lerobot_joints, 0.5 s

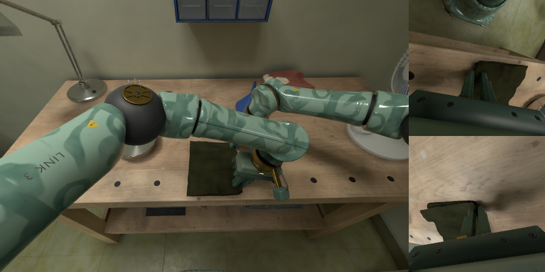R joints 85 32 -98 87 -108 72 32, 507 -104 903, -1 30 -95, 1 -95 -30, 7. L joints 90 -21 -111 69 126 -107 125, 366 -101 905, 0 31 -95, -2 95 31, 13. Torso joints 358. Base. Head 0 50. Camera 136 0 1390, 64 0 -77, 0 -100 0
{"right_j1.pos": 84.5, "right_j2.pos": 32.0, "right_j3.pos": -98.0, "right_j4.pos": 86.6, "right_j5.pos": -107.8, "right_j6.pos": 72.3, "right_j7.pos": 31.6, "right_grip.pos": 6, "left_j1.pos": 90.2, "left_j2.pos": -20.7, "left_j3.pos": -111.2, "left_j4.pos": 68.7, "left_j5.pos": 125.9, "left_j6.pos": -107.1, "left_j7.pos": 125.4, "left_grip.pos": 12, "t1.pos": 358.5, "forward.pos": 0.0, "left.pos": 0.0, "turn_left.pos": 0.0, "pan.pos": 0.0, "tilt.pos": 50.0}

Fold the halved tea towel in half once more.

{"right_j1.pos": 84.6, "right_j2.pos": 32.6, "right_j3.pos": -98.0, "right_j4.pos": 87.2, "right_j5.pos": -108.0, "right_j6.pos": 72.1, "right_j7.pos": 31.7, "right_grip.pos": 20, "left_j1.pos": 89.9, "left_j2.pos": -21.4, "left_j3.pos": -111.0, "left_j4.pos": 67.5, "left_j5.pos": 126.3, "left_j6.pos": -107.5, "left_j7.pos": 124.6, "left_grip.pos": 20, "t1.pos": 358.5, "forward.pos": 0.1, "left.pos": 0.0, "turn_left.pos": 0.0, "pan.pos": 0.0, "tilt.pos": 50.0}
